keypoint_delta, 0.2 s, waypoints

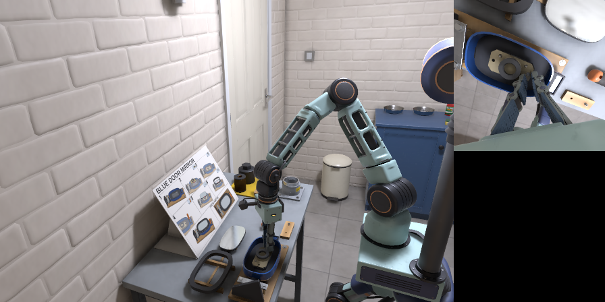R 101 732 859, 0 100 0, -25 0 97, 13. Base. Camera 1601, -2 40 92, 100 6 0

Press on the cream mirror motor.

R499500504508500507490500489
